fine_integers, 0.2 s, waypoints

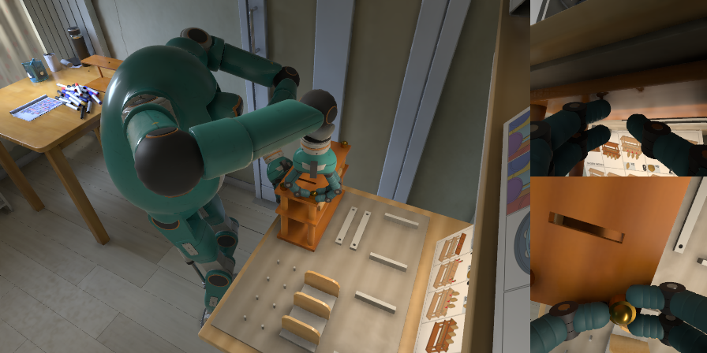R 381 -301 189, 1 1 -100, 99 -11 1, 11, tips 0 -14 127, 12 13 130, -12 13 130. L 359 -185 43, 47 -64 -61, 80 59 0, 12, tips 0 15 145, 12 -15 147, -12 -14 147. Base. Camera 323 -867 753, -6 75 -66, 100 4 -5
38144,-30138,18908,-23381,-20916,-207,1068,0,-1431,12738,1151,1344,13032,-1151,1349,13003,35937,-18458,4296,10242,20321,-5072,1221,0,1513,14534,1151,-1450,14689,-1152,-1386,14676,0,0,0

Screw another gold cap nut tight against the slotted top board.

38188,-30008,18895,-30296,-7691,-165,0,0,-823,12541,1152,634,12719,-1152,635,12686,35929,-18492,3873,10379,20397,-5043,1466,0,1498,14512,1151,-1779,14843,-1151,-1417,14687,-41,37,-5
